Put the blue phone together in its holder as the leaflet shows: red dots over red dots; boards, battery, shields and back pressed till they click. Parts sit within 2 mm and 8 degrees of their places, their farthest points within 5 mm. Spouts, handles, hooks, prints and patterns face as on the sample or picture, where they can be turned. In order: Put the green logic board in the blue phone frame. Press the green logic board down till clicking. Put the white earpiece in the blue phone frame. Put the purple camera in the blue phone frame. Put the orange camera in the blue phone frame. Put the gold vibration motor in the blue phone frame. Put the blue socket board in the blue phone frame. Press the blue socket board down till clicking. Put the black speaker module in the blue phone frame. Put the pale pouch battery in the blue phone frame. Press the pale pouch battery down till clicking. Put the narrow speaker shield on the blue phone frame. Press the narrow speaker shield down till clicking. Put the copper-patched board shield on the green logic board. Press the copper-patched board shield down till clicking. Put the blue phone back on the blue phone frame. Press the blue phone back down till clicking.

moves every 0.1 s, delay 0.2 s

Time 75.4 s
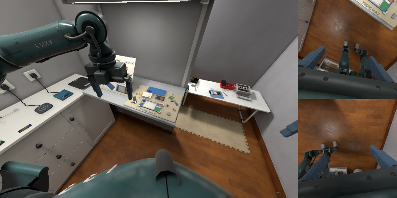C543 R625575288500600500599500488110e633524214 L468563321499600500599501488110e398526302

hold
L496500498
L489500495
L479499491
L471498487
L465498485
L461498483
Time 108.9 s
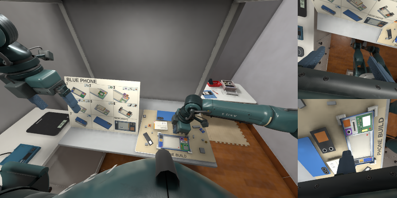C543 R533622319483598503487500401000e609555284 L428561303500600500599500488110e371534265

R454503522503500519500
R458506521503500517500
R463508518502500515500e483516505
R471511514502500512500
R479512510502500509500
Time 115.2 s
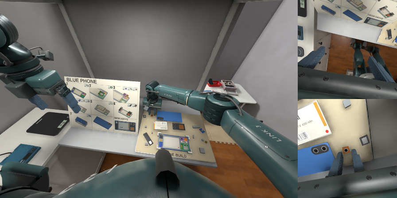C543 R506632355500600500402500517023e556559303 L428562303500600500599500488110e370534264

hold
R500498500
R500494500
R500489500
R500485500
R503484497500497501500
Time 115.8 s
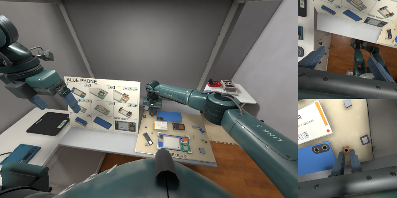C543 R506631355500600500401500517016e557558303 L428562303500600500599500488110e370534264

R508485491500491501500
R517489483500482500500
R524491476500474500500
R529493470500468500500
R533494465500463500500
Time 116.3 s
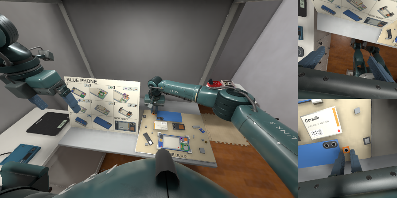C543 R510623352499600500400499503016e566554303 L428562303500600500599500488110e371534264

R536496463499460500500
R537499463499460499500
R536502463500460499500e543491480
R536504462500460500500
R534505464499462500500
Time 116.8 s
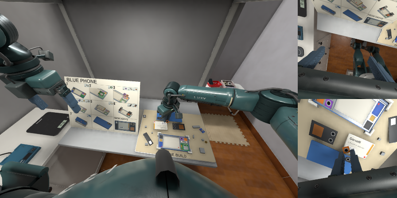C543 R527620334499600501420500440016e591551297 L428562303500600500599500488110e370534264

R532507468499465500500
R526509473499471500500
R520512479499478499500
R512512487500486499500
R505510495500494500500
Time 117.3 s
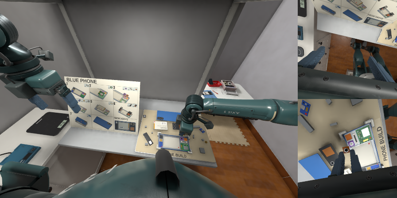C543 R545623316499600501474501403016e610548284 L428561303500600500599500488110e370534264

R501508499
R500506501
hold
R500501500
hold
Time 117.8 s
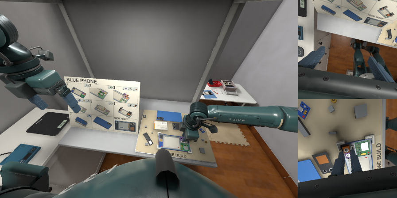C543 R548628313499600501486501401016e613550282 L428561303500600500599500488110e370534264

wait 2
R499501500
R499502500500499500500
R500503500
R500503500
R500502500
R500502500
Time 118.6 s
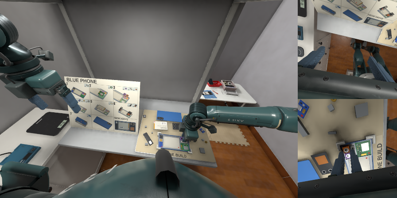C543 R548629312499600501487500401016e612550282 L428561303500600500599500488110e371534264

hold
hold
hold
R500500500500500500503
hold
hold
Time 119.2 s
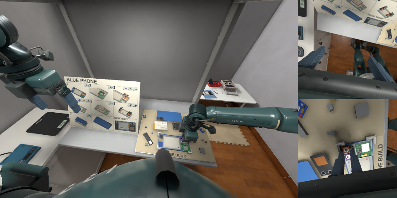C543 R548630312499600501487500401016e612551282 L428561303500600500599500488110e371534265

hold
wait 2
R500497500
R500495500
R500492500
R501490500500501500500
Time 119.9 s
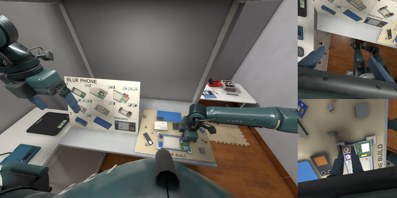C543 R548630312499600501487500401019e612551282 L428561303500600500599500488110e370534264

R507490499500504500500
R514490498500507500500
R522492497500511500500
R529494496500515500500e517492480
R535497495500518500500
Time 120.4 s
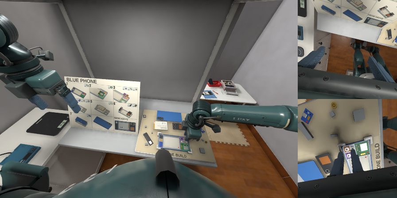C543 R551625312499600501482501402019e615548279 L428562303500600500599500488110e371534264

R538499495500520500500
R537503495499519500500
R533505496499517500500
R525508497500513500500
R518509497500509500500
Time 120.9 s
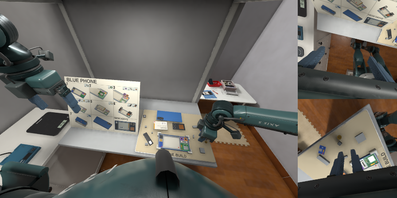C543 R569624310499600501451500413019e626546266 L428561303500600500599500488110e370534265

R510508498500505499500
R503506500
hold
hold
hold
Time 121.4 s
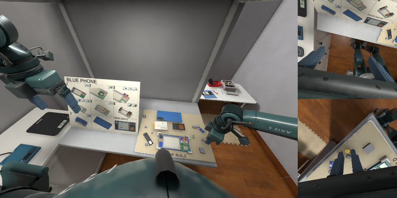C543 R577627309500600501439500421019e628547260 L428562303500600500599500488110e370534264

R500506500
R500511500
R500510500
R500506500
R500503500
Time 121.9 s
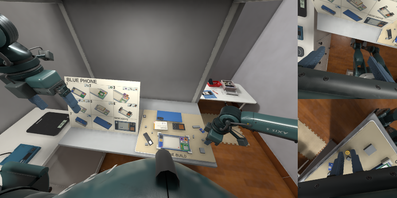C543 R577630309500600500439500421019e628548261 L428562303500600500599500488110e370534264

hold
hold
R500500500500500500491
hold
hold
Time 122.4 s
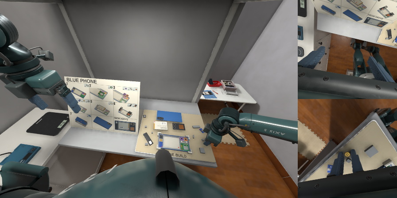C543 R577632309500600500439500421019e628548261 L428562303500600500599500488110e370534264

hold
R500499500
R500496500
R500492500
R500487500
R499484500
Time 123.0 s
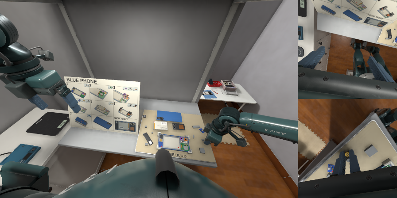C543 R577631309500600501439500421011e628548261 L428562303500600500599500488110e370534264

R492484501500498500500
R482487501500495500500e495493512
R470490501500492500500
R462491502500491500500
R455493502500489500500
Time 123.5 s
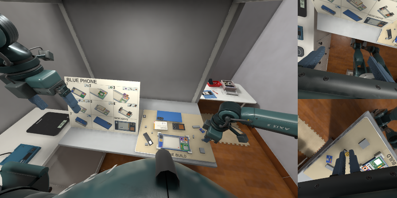C543 R572623309500600501443501418011e627545262 L428562303500600500599500488110e370535265

R450495502500487500500
R448497502500487501500
R448499502500487501500
R448502502500487500500e463504535
R450504502500488500500e458504533
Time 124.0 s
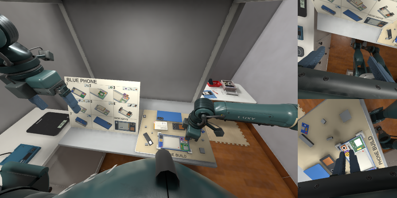C543 R546620310499600501462500407011e616547279 L428562303500600500599500488110e370534264

R453506502500489500500
R458508502500490500500
R467510501500491501500
R476511501500494501500
R488513501
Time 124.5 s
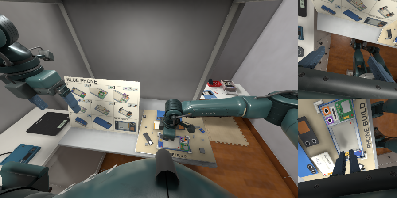C543 R521623311500600500483500402011e594550295 L428562303500600500599500488110e371534265

R496513500500499500500
R500511500
R501508500
R501504500
hold
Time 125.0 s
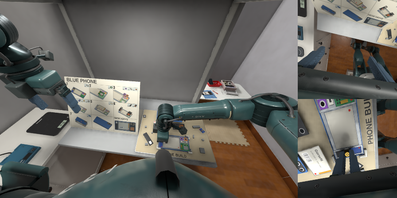C543 R517630311500600500487500401011e588554298 L428562303500600500599500488110e370534265

hold
R500500500501500500510
hold
R500500500500500500500
hold
hold
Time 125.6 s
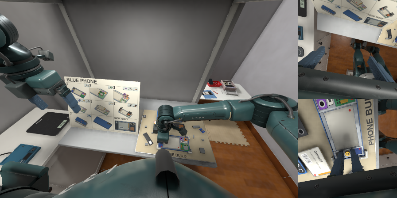C543 R517630311500600501487501401022e588555298 L428562303500600500599500488110e370534264

hold
R500497500
R500494500
R500491500
R501490500500501500504
R509489502500504500500
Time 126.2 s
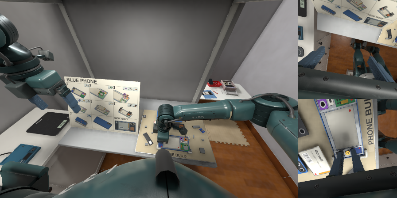C543 R517629311500600500487500401021e588554298 L428562303500600500599500488110e370534264

R519488504500508500500
R530489506500513500500
R539492508500517500500
R547494509500520500500
R552495510500522500500
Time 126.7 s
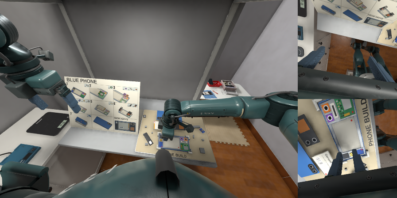C543 R524623313500600501475500403025e595551295 L428562303500600500599500488110e371534264

R554497511500523500500e534493472
R554500511500524500500e530492472
R553502511499523500500
R553504511499523500500
R550507510500522500500
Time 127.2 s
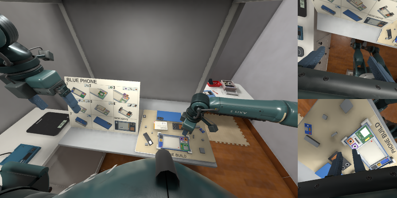C543 R552621318499600501439500421025e614547281 L428562303500600500599500488110e370534264

R544509509500519499500
R534510507500514499500
R524511505500510500500
R513509502501506500500
R504506501
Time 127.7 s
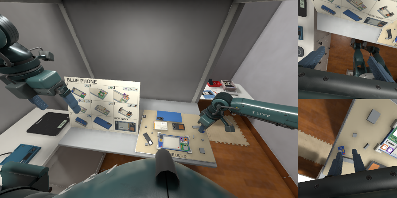C543 R576625323499600500415500448025e623548269 L428562303500600500599500488110e370535264

R500503500
R499502500
hold
hold
R500506500
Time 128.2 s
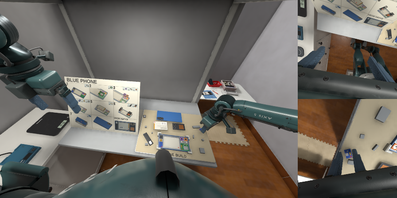C543 R580628324500600501412500453025e624549268 L428562303500600500599500488110e370535264

R500511500499499500500
R500511500
R499507500500500500500
R500504500
hold
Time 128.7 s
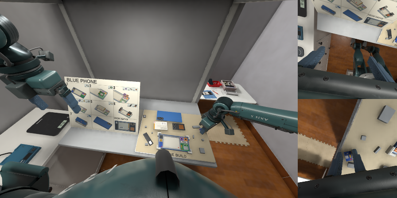C543 R580632324499600500412500452025e623550268 L428562303500600500599500488110e370535264

hold
hold
R500501500500500500490
hold
hold
hold
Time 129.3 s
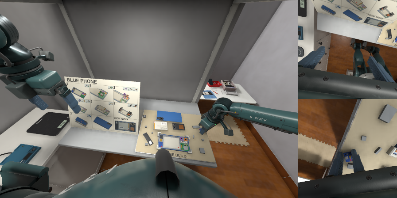C543 R579632324500600500412500452019e623551269 L428562303500600500599500488110e370535264

R500499500
R500495500
R500488500
R500483500
R496482499500496500500
R490486497500489500500
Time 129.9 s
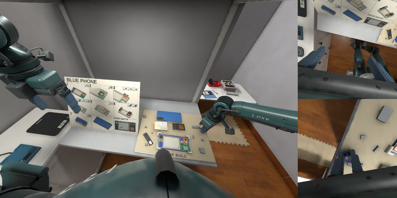C543 R579629324500600500412500452018e624550268 L428562303500600500599500488110e370535264

R482489496500479500500e496493508
R475491494500470500500
R468493492500463500500
R464495490500459500500
R461496490500456500500
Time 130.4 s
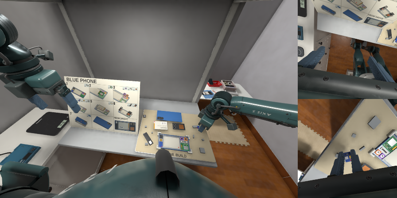C543 R571622321500600501435500424018e623546270 L428561303500600500599500488110e371534265

R460497490500455500500
R460498490500454500500e480497523
R461499490500454500500
R461500490500455500500
R460502489499455500500
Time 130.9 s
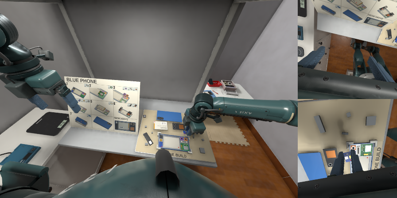C543 R550620316500600501512501401018e615546280 L428562303500600500599500488110e370535265

R460503490499455500500
R461504490500455501500
R463505490500457501500
R466506491500460500500e471501517
R471508493500466500500e474501514
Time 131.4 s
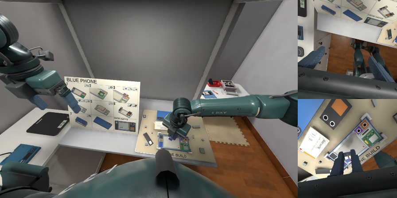C543 R528622310499600500582501442018e601547292 L428562303500600500599500488110e371534264

R478509495500475500500e479502510
R486511497500484501500
R495512499
R499512499500499500500
R500509500
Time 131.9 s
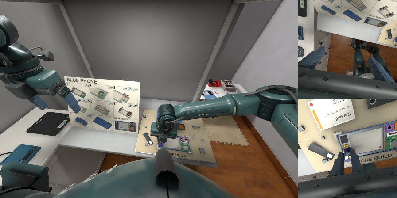C543 R516627308499600500599501487018e588548299 L428562303500600500599500488110e371534265

R500505500
R500502500
hold
hold
R500500500500500500509
hold
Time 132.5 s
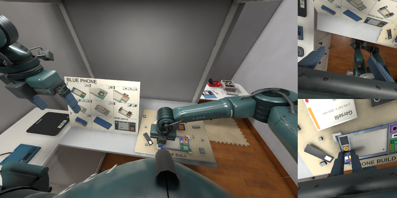C543 R516630307499600500599501487018e587551299 L428562303500600500599500488110e370534264

hold
hold
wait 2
R501499500
R500498500500500500494
R500498501
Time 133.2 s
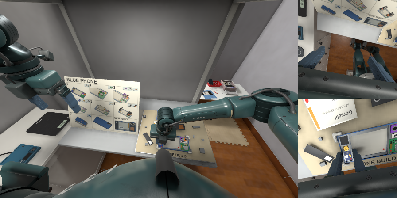C543 R516630307499600500599501487027e587551299 L428562303500600500599500488110e370534264

hold
hold
R500500499500500500480
R499500496
R499500493
